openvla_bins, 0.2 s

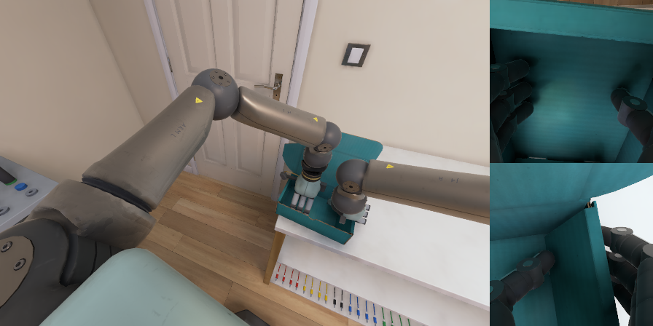R 361 164 638, 45 33 83, 80 25 -54, 32, tips 0 -25 143, 23 25 145, 0 24 146, -23 26 145. L 214 150 672, 3 75 66, 48 -59 65, 77, tips 0 48 145, 23 -47 146, 0 -46 147, -23 -46 146. Base. Head 29 43. Camera 1392, 0 -73 -69

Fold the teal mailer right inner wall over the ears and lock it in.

129 129 128 128 128 128 41 128 129 128 128 126 128 128 127 128 128 126 128 128 128 128 128 128 128 154 128 128 128 128 128 128 128 128 128 128 128 128 128 128 128 128 128
